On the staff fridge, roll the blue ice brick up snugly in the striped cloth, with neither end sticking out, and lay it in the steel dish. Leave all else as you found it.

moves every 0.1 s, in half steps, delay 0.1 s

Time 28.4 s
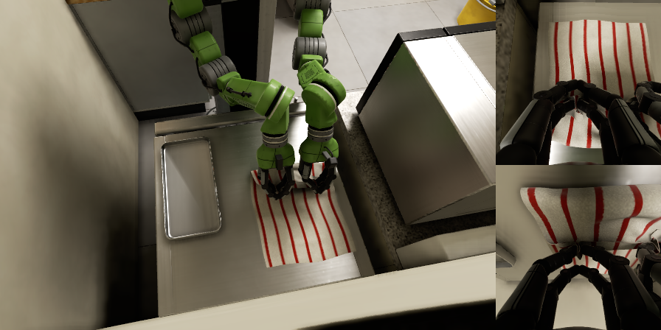C564 R514669316508587451599499515000t518495647i518511647m482506647r482497648e473653403 L541669320508586450401500485000t518503647i518494649m482489647r482505648e542648421

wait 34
Rt500534476
hold
hold
hold
hold
hold
hold
hold
hold
hold
hold
hold
hold
hold
hold
hold
hold
hold
hold
hold
hold
hold
hold
hold
hold
hold
hold
hold
hold
hold
hold
R498504502r500545461 Li500548460m500545465r500454461
R496504500t500524483i500463476m500467475r500535473 L504504500t500477484i500538472m500536475r500464473
R492502497t500502495i500488493m500492493r500507492 L508504501t500500495i500510490m500512492r500491491
R488500497t500484499i500509499m500515499r500483498 L512502499t500518500i500486498m500490499r500515499
R486496497t500481500i500514500m500518501r500480500 L512496499t500519500i500481499m500486500r500520499
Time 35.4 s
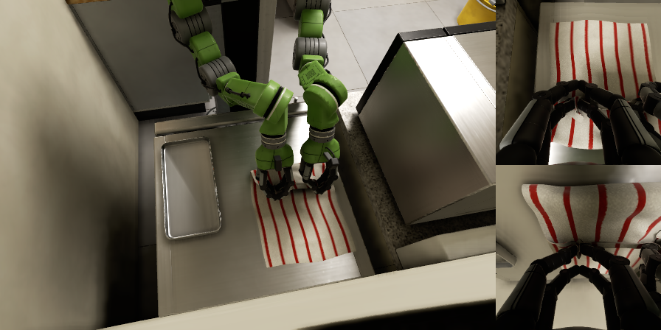C564 R513669316508587451599499515001t518493646i518510646m482506645r482495646e472653403 L543669320507587450401500485000t518506646i518495646m482490646r482507646e542648421

R488488495t500493502i500503502m500505502r500494502 L512488497t500504502i500494502m500496502r500507501
R496476483t500498501i500503501m500503501r500496501 L507478487t500501501i500496501m500497501r500504501
R503470468t500497500i500504500m500504500r500495500 L507472471t500504500i500496500m500496500r500504500
R506480442498500500500t500489500i500511500m500512500r500487500 L514478443498500500500t500513500i500488500m500489500r500510500
R508492416494500499500t500489500i500511500m500513500r500487500 L520490418494500499500t500512500i500487500m500488500r500511500
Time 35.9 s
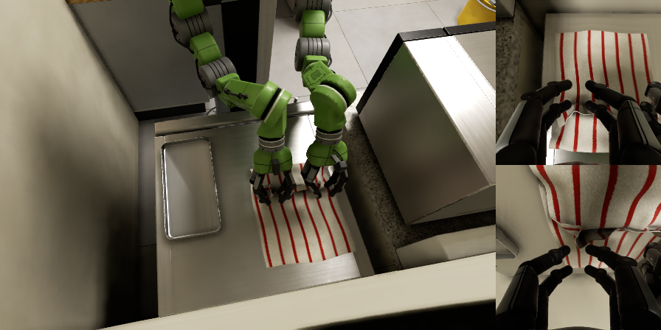C564 R512665310508587451599499515025t518479647i518520647m482519647r482481647e473650399 L545665315507586450401500485023t518520647i518481647m482480647r482520647e543645417

R510504400492500499500i500508500 L526504404492500499500i500491500m500492500
R510512397492500499500 L528514400492500499500
R510516400492500497500r500499500 L530516404490500499500
R507516408490500497500 L527514410490500499500
R507516430490500497500 L519516432492500499500
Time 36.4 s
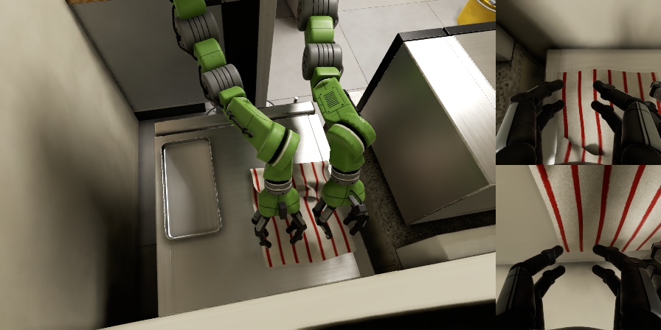C564 R515668283508584447599500514044t518470647i518530647m482530647r482470647e477641384 L553668289508584446401500485044t518530647i518470647m482470647r482530647e546635400

R505518452 L513518453492500499500
R503524470 L507524473
R502528482 L504528484
R501530492 L503530492
R500526496 L500526496
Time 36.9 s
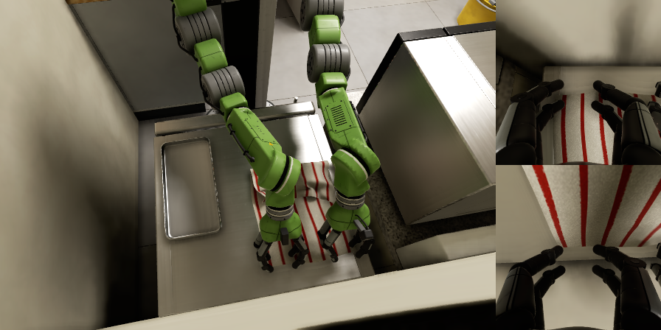C564 R516674272509582444599500514044t518470647i518530647m482530647r482470647e478636377 L556674278509582443401500485044t518530647i518470647m482470647r482530647e547628391

R500514500 L500514498
L500506502
hold
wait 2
R502504502t501503500i500497500m500497500r500503500 L498506504t500496500i500503500m500503500r500497500
R506506503t500506500i500495500m500495500r500505500 L494506501t500494500i500505500m500505500r500495500
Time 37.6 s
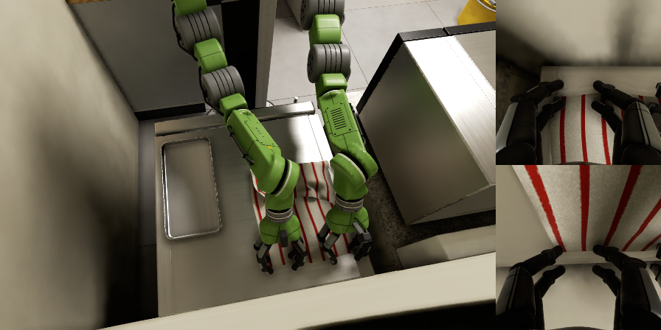C564 R516676272509582443599499515044t518470647i518530647m482530647r482470647e478636377 L556676277509582443401500485044t518530647i518470647m482470647r482530647e547628391

R508506503r500505500 L492506501t500494500i500505500
R508506503t500506500i500495500m500495500r500505500 L492506503t500494500i500505500m500505500r500495500
R508506503t500506500i500495500m500495500r500505500 L492506503t500494500i500505500m500505500r500495500
R508504505t501506500i500496500m500495500r500505500 L492506501t500494500i500505500m500505500r500495500
R508504505t501506500i500496500m500495500r500505500 L492504501t500494500i500505500m500505500r500495500
